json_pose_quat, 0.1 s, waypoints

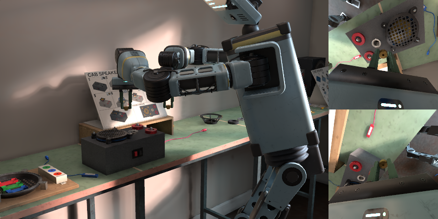R 422 -53 214, -1 1 -100, -98 -21 1, 22. L 563 112 237, 0 0 -100, 93 36 0, 22. Base. Camera -10 1621 576, 25 -94 -22, -97 -26 0
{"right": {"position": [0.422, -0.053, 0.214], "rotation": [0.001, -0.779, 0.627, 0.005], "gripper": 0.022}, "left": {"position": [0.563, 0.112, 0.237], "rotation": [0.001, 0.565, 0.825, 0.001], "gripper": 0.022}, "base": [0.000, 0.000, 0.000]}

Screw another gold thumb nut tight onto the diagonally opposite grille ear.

{"right": {"position": [0.421, -0.054, 0.215], "rotation": [0.002, -0.779, 0.627, 0.006], "gripper": 0.000}, "left": {"position": [0.562, 0.111, 0.238], "rotation": [0.000, 0.565, 0.825, 0.002], "gripper": 0.000}, "base": [0.003, 0.027, 0.111]}
